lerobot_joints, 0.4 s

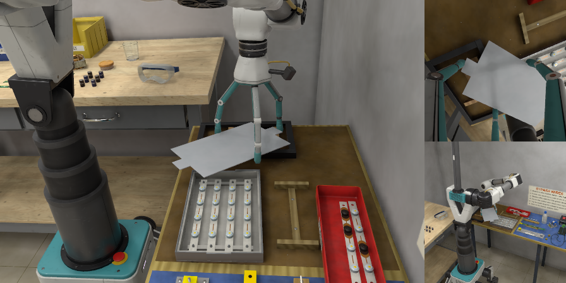R joints 100 19 -115 95 -87 71 37, 471 5 758, -3 -7 -100, -79 -62 6, 162, tips 0 -86 201, 76 44 200, -76 44 200. Torso joints 281. Camera 483 -774 1234, -12 84 -52, 99 9 -7
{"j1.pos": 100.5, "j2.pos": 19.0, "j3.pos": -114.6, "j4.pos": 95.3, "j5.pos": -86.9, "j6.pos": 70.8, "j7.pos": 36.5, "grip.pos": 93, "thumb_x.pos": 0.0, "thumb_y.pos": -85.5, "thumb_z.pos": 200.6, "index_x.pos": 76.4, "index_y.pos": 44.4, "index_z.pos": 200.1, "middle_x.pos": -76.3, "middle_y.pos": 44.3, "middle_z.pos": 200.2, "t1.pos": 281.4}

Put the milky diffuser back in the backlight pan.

{"j1.pos": 103.6, "j2.pos": 29.9, "j3.pos": -118.6, "j4.pos": 108.6, "j5.pos": -92.3, "j6.pos": 72.2, "j7.pos": 3.2, "grip.pos": 84, "thumb_x.pos": 0.0, "thumb_y.pos": -81.2, "thumb_z.pos": 201.6, "index_x.pos": 65.5, "index_y.pos": 40.5, "index_z.pos": 202.4, "middle_x.pos": -66.3, "middle_y.pos": 40.1, "middle_z.pos": 203.1, "t1.pos": 281.1}
